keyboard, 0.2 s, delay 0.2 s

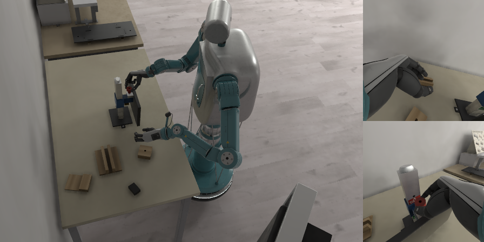R -176 1371 1379, -41 71 -57, -83 -3 56, 14, tips 16 26 124, 15 65 125, 6 45 62. L -90 1374 1072, -54 57 62, 75 0 66, 30, tips 16 -24 124, 21 -70 125, 4 -69 125. Base. Camera 1596, 7 76 64, 100 -9 0

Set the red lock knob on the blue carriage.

R> f1 z2 thumb -3 -23 6 index -3 23 7
